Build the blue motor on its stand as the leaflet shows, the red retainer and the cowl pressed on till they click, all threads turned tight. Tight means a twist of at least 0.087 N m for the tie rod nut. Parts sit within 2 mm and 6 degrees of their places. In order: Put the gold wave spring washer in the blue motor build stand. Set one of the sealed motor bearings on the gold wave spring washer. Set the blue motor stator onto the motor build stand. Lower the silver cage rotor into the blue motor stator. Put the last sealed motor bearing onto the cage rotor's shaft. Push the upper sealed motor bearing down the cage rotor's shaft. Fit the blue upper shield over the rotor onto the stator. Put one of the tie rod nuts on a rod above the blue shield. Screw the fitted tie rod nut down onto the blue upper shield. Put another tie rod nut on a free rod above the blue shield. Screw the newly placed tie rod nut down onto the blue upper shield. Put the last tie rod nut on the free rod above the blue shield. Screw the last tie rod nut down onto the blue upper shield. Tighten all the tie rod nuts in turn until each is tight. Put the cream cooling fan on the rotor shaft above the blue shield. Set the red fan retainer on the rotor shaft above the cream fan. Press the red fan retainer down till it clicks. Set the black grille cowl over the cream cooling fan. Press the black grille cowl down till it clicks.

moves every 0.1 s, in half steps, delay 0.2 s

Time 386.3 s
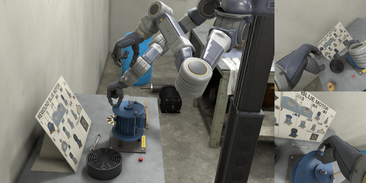C525 R485673580500600500414500552005t511532625i521561625m507544572r490542563l478540557e536619640 L496607537498600499598502481026t515473624i524433625m507433625r490460566l479461559e548588465

Rt503508500i499492499
Rt508510499i495490498m500500501l500500501
Rt509507499r500500501
Rt508505499i497495498
Rt508505499m500501501l500500501
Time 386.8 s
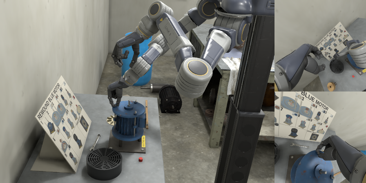C525 R485673580500600500414500552000t507540625i524553625m507544573r490542565l479540559e536619640 L496607537498600499598502481026t515473624i524433625m507433625r490460566l479461559e548588464

Rt508506498i497495497
Rt508507498
Ri496494497
Rt508508497
Rt508509497i497492498
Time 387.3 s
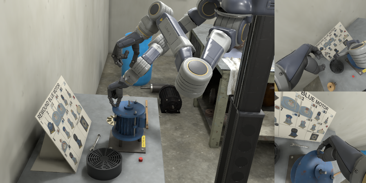C525 R485673580500600500414500552000t510538625i521555625m507545575r490542566l478540560e537619640 L496607537498600499598502481026t515473624i524433625m507433625r490460566l479461559e548588465

Rr500500501
Rt503500499i498501500
Rt502498500i500503500
Rt501496500i499506500
Rt500497500i501504500
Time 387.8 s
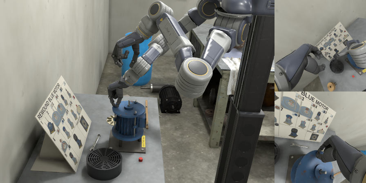C525 R485673580500600500414500552000t515536625i516557626m507545575r490542567l478540560e536619640 L496607537498600499598502481026t515473624i524433625m507433625r490460566l479461559e548588464

Rt495498500i505502500
Rt490502500i509498500
Rt489505500i510496500
Rt493506499i506495499
Rt500507499i501493499
